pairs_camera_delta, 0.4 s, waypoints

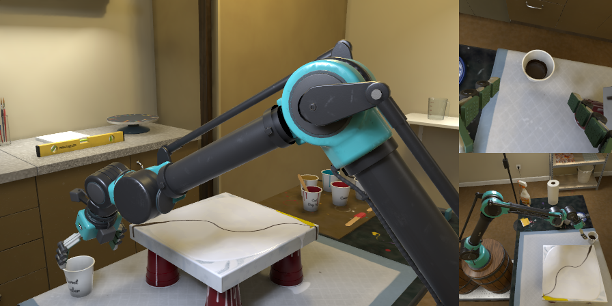R -337 244 974, -38 71 60, 72 -18 67, 116. Camera 616, 0 -97 -25

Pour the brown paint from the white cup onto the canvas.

position x=-4 y=+7 z=+7 rotation rx=+0.0 ry=+0.0 rz=+0.0
